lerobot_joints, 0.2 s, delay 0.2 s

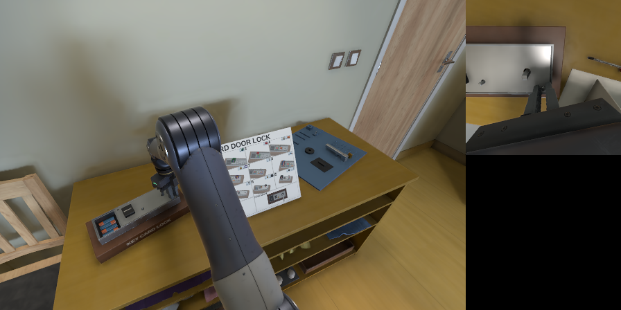R joints 1 50 70 0 60 -23, 594 -9 90, -1 0 -100, 37 -93 0, 12. Torso joints 478. Base. Camera 12 106 734, 64 -43 -64, -55 -83 0
{"j1.pos": 0.9, "j2.pos": 50.2, "j3.pos": 70.2, "j4.pos": 0.0, "j5.pos": 60.2, "j6.pos": -22.9, "grip.pos": 11, "t1.pos": 478.0, "forward.pos": 0.0, "left.pos": 0.0, "turn_left.pos": 0.0}

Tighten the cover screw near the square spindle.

{"j1.pos": 1.0, "j2.pos": 50.1, "j3.pos": 70.3, "j4.pos": 0.2, "j5.pos": 59.8, "j6.pos": 14.9, "grip.pos": 6, "t1.pos": 477.9, "forward.pos": 0.0, "left.pos": 0.2, "turn_left.pos": 0.0}
